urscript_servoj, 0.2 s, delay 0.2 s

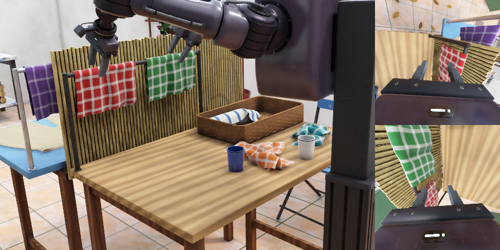R joints 113 39 -98 101 -69 -4 67, 598 -106 370, 52 17 -84, -86 11 -51, 51. L joints 118 47 -106 92 -70 1 38, 631 232 377, 50 -7 -86, 86 -12 50, 53. Torso joints 794. Camera -448 1068 583, 62 -72 -29, -77 -64 -5
servoj([1.9747, 0.6788, -1.7087, 1.7602, -1.2114, -0.0768, 1.1662]) # right
rq_move(136) # right
servoj([2.0669, 0.8232, -1.8436, 1.6140, -1.2280, 0.0155, 0.6699]) # left
rq_move(132) # left
set_torso([0.794])

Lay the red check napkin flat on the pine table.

servoj([2.0040, 0.4440, -1.7145, 1.5082, -1.1939, -0.0288, 1.1604]) # right
servoj([2.0683, 0.6819, -1.8398, 1.4054, -1.2171, 0.0597, 0.6144]) # left
rq_move(139) # left
